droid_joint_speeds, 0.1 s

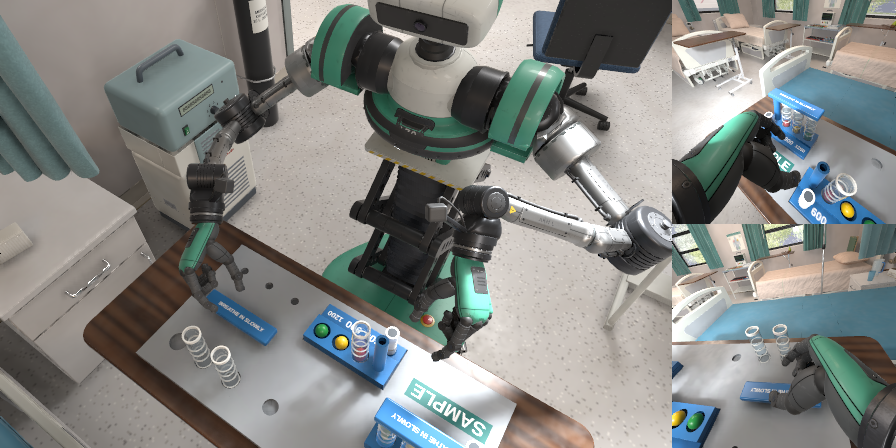R joints 50 42 -33 103 54 -56 64, 620 -115 962, 15 71 -69, 98 -19 1, 28, tips 15 17 124, 15 77 126, 6 44 74, -10 40 66, -21 39 60. L joints 62 63 -39 130 40 -94 113, 533 238 1035, 48 -34 -81, -59 -81 0, 36, tips 15 -11 124, 15 -82 126, 7 -43 74, -10 -40 66, -22 -39 60. Torso joints 214. Base. Camera 905 310 1742, -53 -34 -78, -54 84 0

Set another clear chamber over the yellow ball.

[0.29, -0.21, -0.02, -0.75, 0.22, 0.08, -0.50, 0.71, 0.000, 0.000, 0.000, 0.000, 0.000, 0.000, 0.000, 0.000, 0.000, 0.000, 0.000, 0.000, 0.000, 0.000, 0.000, 0.00, 0.01, 0.00, 0.00, 0.00, 0.00, 0.00, 0.62, 0.000, 0.000, 0.000, 0.000, 0.000, 0.000, 0.000, 0.000, 0.000, 0.000, 0.000, 0.000, 0.000, 0.000, 0.000, 0.000, 0.000, 0.000, 0.00]
